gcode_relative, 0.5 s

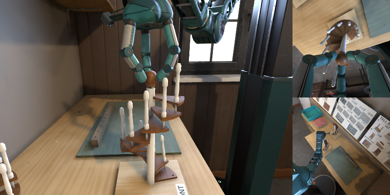R 454 435 284, -5 13 -99, -81 -58 -4, 24, tips 0 -20 153, 18 10 152, -18 10 152. Base. Camera 473 779 337, -3 -96 -28, -100 3 -1

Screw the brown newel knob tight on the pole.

G91 G1 X-0.2 Y-1.2 Z-0.8 A0.0 B0.1 C-32.7 S6.6
M100 (thumb) 0.0 4.9 -2.4
M100 (index) -4.3 -2.9 -2.8
M100 (middle) 4.1 -2.8 -1.8
